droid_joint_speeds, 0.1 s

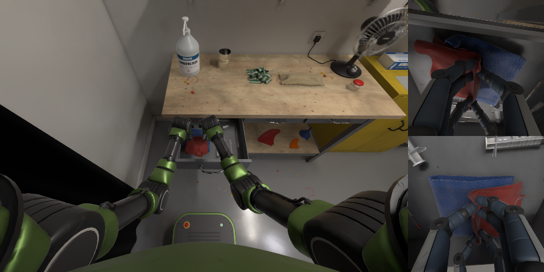R joints -23 19 74 -11 -56 -152, 613 -4 807, -2 10 -99, -100 -1 2, 0, tips 0 -6 145, 12 7 145, -12 6 147. L joints -13 15 79 -6 -56 -162, 614 89 802, -2 -10 -99, 100 2 -3, 0, tips 0 9 146, 12 -7 147, -12 -6 147. Torso joints 647. Base. Head 0 58. Camera 103 0 1639, 53 0 -85, 0 -100 0

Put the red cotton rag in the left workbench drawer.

[0.05, 0.13, -0.20, 0.01, 0.12, -0.04, 1.00, 0.000, 0.000, 0.000, 0.000, 0.000, 0.000, 0.000, 0.000, 0.000, 0.02, 0.12, -0.18, 0.00, 0.10, -0.02, 1.00, 0.000, 0.000, 0.000, 0.000, 0.000, 0.000, 0.000, 0.000, 0.000, 0.000, 0.000, 0.000, 0.00, 0.00, 0.00]
